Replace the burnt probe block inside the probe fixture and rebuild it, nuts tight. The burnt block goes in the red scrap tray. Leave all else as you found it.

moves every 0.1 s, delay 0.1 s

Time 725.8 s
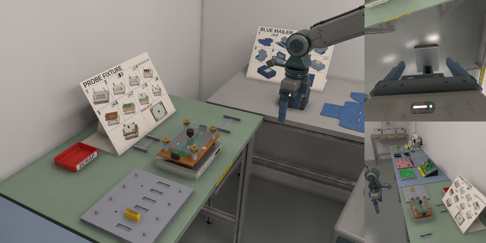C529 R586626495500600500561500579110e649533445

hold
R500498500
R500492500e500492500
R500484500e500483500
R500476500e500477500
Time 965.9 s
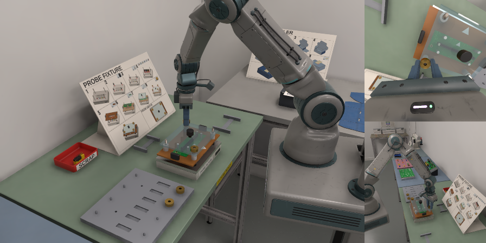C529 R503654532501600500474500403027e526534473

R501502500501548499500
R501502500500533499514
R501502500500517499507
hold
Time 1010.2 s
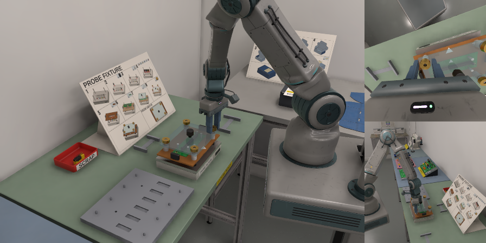C529 R527655518501600501449501414034e535526465

R500500500499438500500
R499500500499437500500
R500500500500437500500
R500499501500437500500
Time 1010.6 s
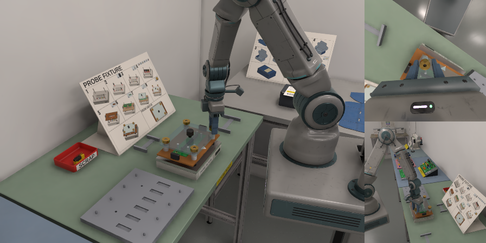C529 R527655518501600500525500403034e540523471

R500499500499437500500
R499500500499438500500
R499500500500438500500
R500500500500437500500
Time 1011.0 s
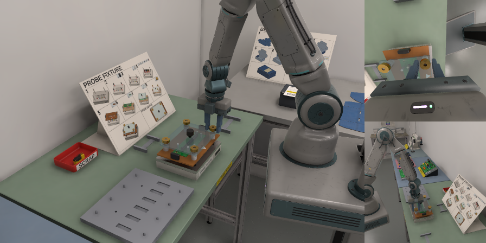C529 R527655519501600501595500469034e548519480

R500499500500437499500
R500500500500438499500
R500500500499438500500
R501500500499437500500
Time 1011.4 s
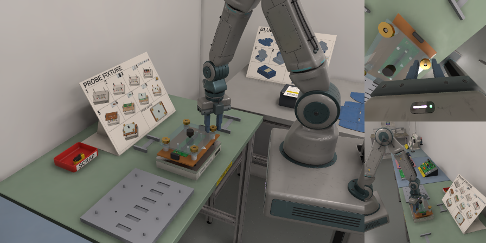C529 R527655518501600501583499555034e553518487

R500499500500437500500
R500500499500438500500
R500500500500438499500
R500500501500438499500
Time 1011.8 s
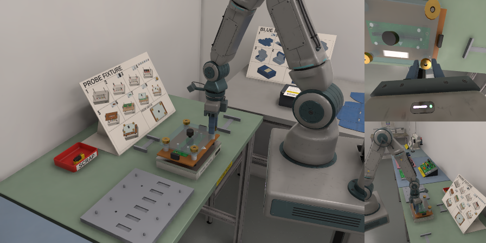C529 R527655518501600501520499598034e557518491

R500500500500437500500
R500500499499437500500
R500500500499438500500
R500500500500438500500
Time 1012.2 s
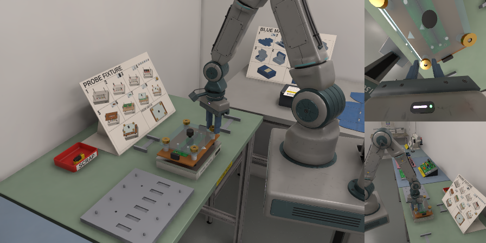C529 R527655518501600500427501569034e562518499

R500500500500438500500
R500500500500437500500
R500500501500437500500
R500500500500438500500
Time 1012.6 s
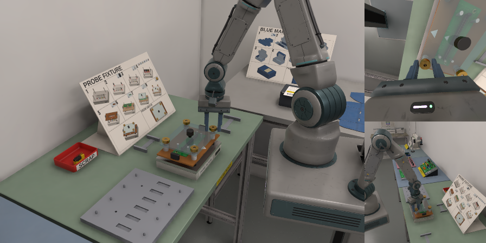C529 R527655519501600500401501486034e567519505

R500499499500439500500
R500500500500450500500
R501500500500464500489
R500500500500481500500
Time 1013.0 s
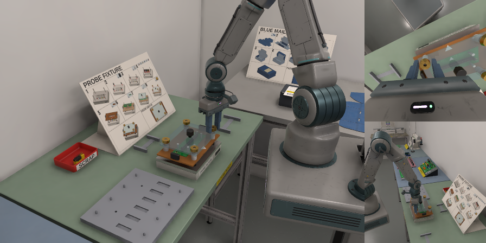C529 R528655519501600501435501424027e572521510

R500500499500493500500
hold
R500500500500502500494
R500500500500520500500
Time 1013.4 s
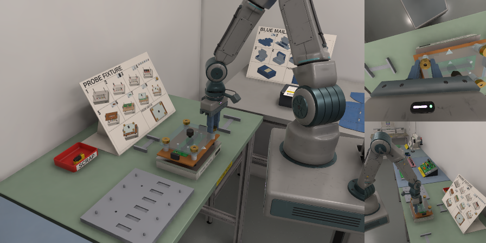C529 R528655519501600501440501420027e572521511

R500500500500544500500
R500500499500559500500
R500500499500563500500
R500500499500563500500
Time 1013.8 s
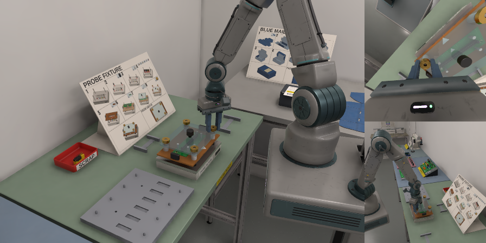C529 R528655519501600500404501471027e569520507

R500500500500563500500
R500500500500562500500
R500500500500562500500
R500500500500563500500
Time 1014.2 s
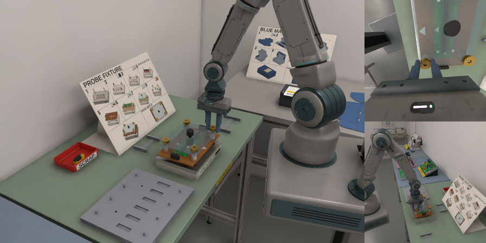C529 R527655519501600500424501565027e563518499

R500500500501563500500
R500500500501563500500
R500500500500562500500
R500500500500562501500
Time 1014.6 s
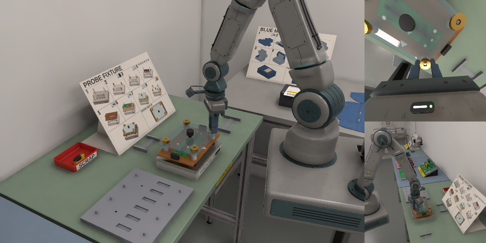C529 R527655519501600500504500600027e558518493

R500500500501563500500
R501500500501563500500
R501500500500562500500
R501500500500562500500
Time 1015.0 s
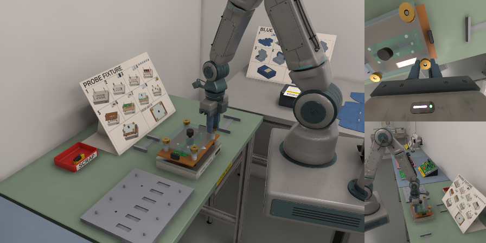C529 R527655519501600501574499568027e555518489

R501500500500563500500
R501500500501563500500
R501500500501563500500
R501500500501562500500
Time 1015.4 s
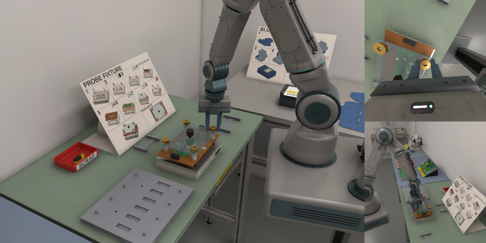C529 R527655519501600501596499474027e548519481

R501500500500562500500
R501500500501563500500
R501500500501563500500
R501500500501562500500
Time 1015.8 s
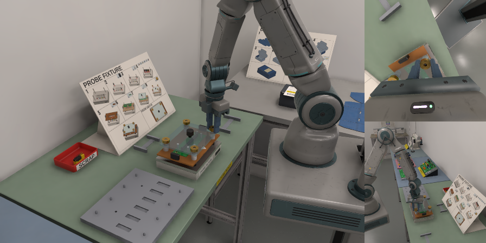C529 R527655519501600500540500408027e543521474

R501500500501562500500e482510478
R501500500501563500500
R501500500501562500500
R501500500501551500500
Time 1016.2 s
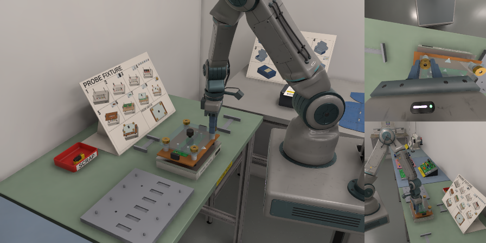C529 R527654519501600500463500407027e537525468

R502500500501536499514
R502500500501519499507
R501500500
R500500500500501500500
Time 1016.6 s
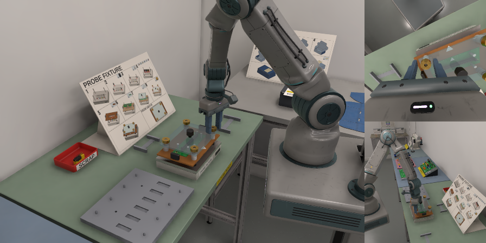C529 R527654518501600500426501432041e533528462

hold
R500500500
hold
hold
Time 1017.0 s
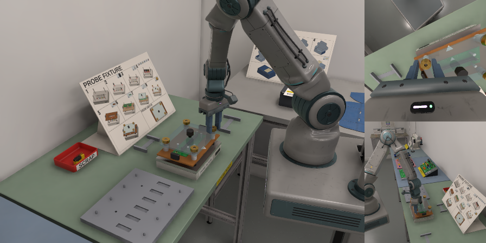C529 R527654518501600500426501432034e533528463

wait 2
R500500500500475500500
R500500500500450500500
R500500501500438500500
R500499500499437500500
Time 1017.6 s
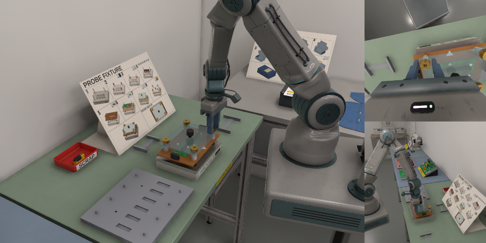C529 R527655518501600501463501407034e537525468

R499499500499437500500
R500500500499437500500
R500500500500438500500
R500500500500438500500
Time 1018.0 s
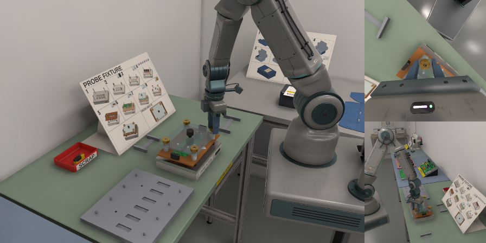C529 R527655518501600501540500408034e542522474

R500500500499437500500
R500500500499437499500
R500499501500438500500
R499499500500438500500
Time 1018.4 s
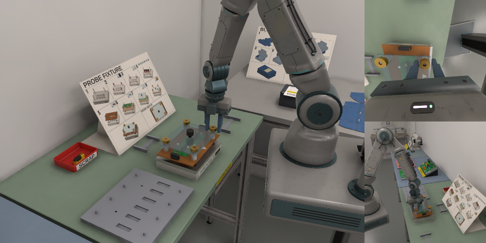C529 R527655519501600501599499485034e550519482

R500500500499438500500
R500500500499437499500
R500500500500437500500
R500500500500437500500
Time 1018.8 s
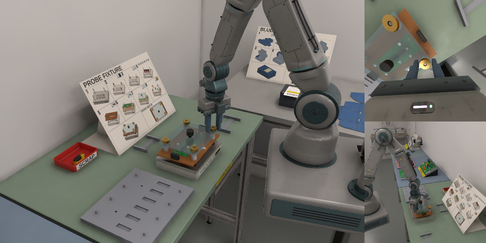C529 R527655519501600500581499559034e553518487

R500500500500438500500
R500500500500438500500
R500500499500438500500
R500500500500437499500
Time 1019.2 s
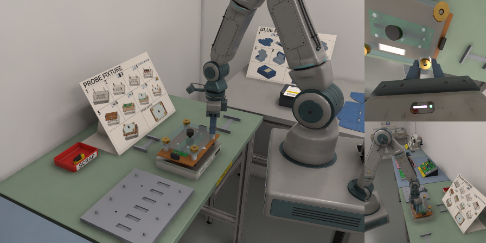C529 R527655519500600501504499600034e558518493

R500500500500437499500
R500500500500438500500
R500500500499438500500
R500500500500438500500
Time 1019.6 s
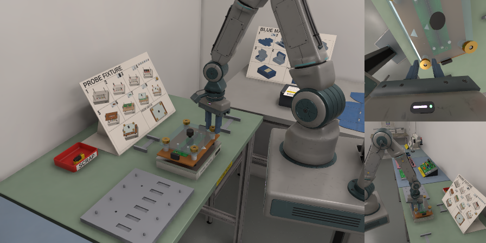C529 R528655518501600501418500557034e564518500

R500500500500437500500
R501500499500437500500
R500500500500438500500
R500500501500440500500
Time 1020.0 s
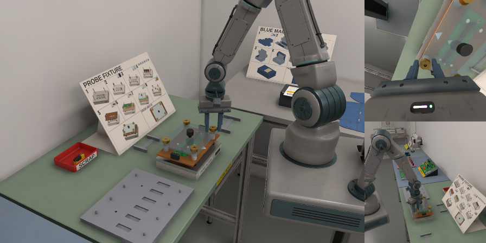C529 R528655518501600500402501481034e568519505

R500500500500452500500
R500500500500468500486e504502507
R500500500500484500500
hold
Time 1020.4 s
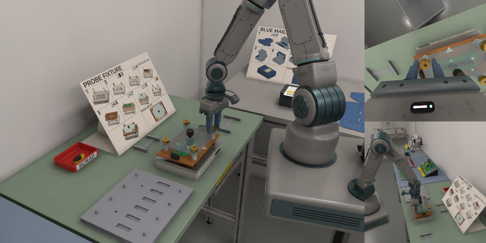C529 R528655519501600501436501423032e572521510

hold
R500500500500504500500
R500500500500525500500
R500500500500547500490
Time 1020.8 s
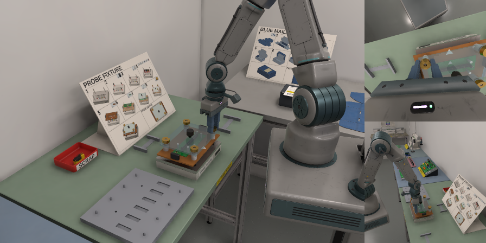C529 R528655519501600501439501421027e571521510

R500500500500559500500
R500500500500562500500
R500500500500562500500
R500500500500562500500
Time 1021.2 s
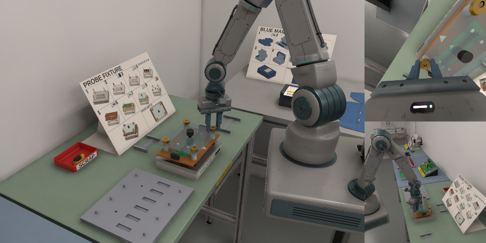C529 R528655518501600500401501485027e567519505

R500500500500561500500
R500500500500561500500
R500500500500562500500
R501500500501562500500
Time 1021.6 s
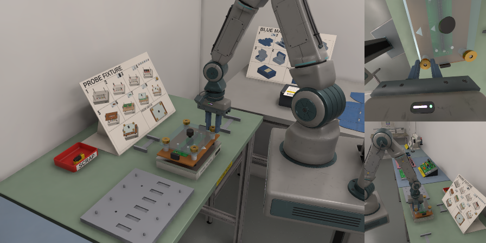C529 R527655518501600500425501566027e562518499

R501500500501561500500
R501500500501561500500
R501500500501562500500
R501500500501562500500
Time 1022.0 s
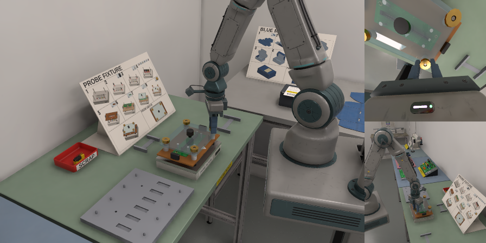C529 R527655519501600500504500600027e558518493

R501500500501561500500
R501500499501561500500
R501500499501561500500
R501500499501562500500
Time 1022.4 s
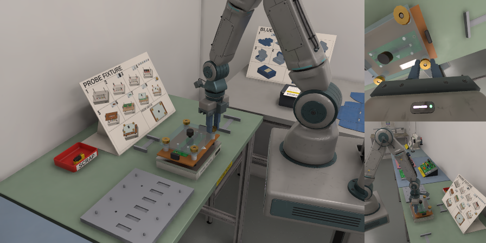C529 R527655519501600500580499560027e553518488

R501500499500562500500
R501500499500561500500
R501500499500561500500
R501500499500561500500
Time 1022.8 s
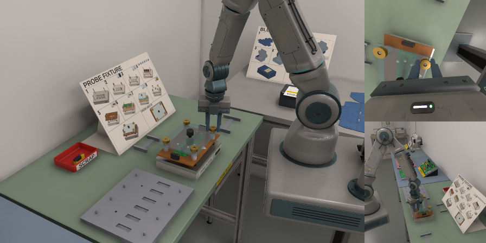C529 R527655519501600501597500477027e548519481

R501500499501562500500
R501500499501562500500
R501500499501561500500
R501500499501561500500
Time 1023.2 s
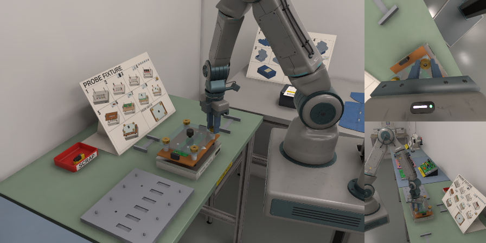C529 R527655519501600500533500406027e541522473

R501500500501562500500
R501500500501562500500
R501500500501561500500
R501500500501559499500
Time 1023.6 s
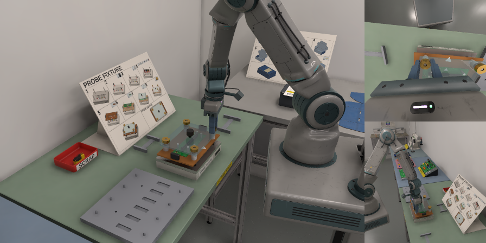C529 R527655518501600500458500409027e536525467

R501500500501547499500
R501500500501532499500
R501500500501517500500
hold
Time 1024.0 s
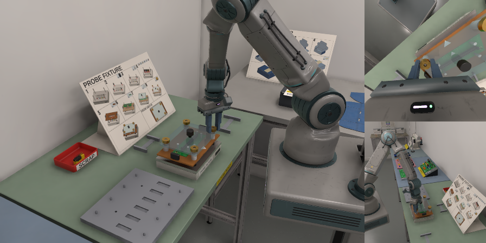C529 R527655518501600500410501457027e530530460

hold
R501501501500500499514
R501501501500500499508
hold
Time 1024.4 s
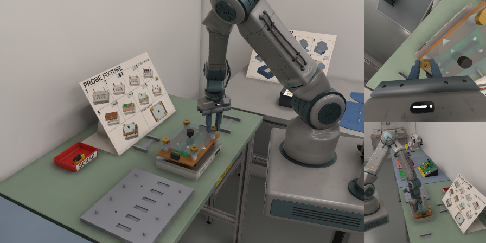C529 R527655518501600500408501460026e530530460

hold
hold
hold
R500500500500495500500
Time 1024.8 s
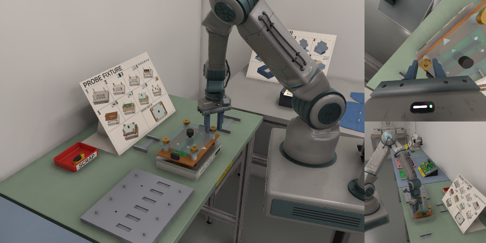C529 R527655518501600500408501460034e529531460

R500500500500475500500
R500499500499452500500
R500499500499440500500
R500499500499438500500
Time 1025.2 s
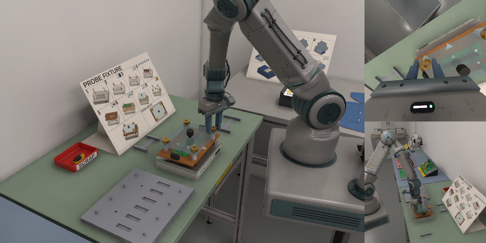C529 R527655518502600500435501424034e534527465

R500500500500438500500
R500500500500437500500
R500500500499437500500
R500499500499440500500
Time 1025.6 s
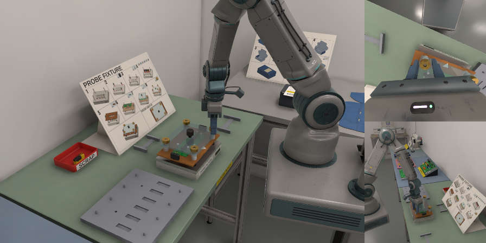C529 R527655518501600501519501402034e541522473

R500499501499453500500
R500500500500468500486
R499500500500483500500
hold
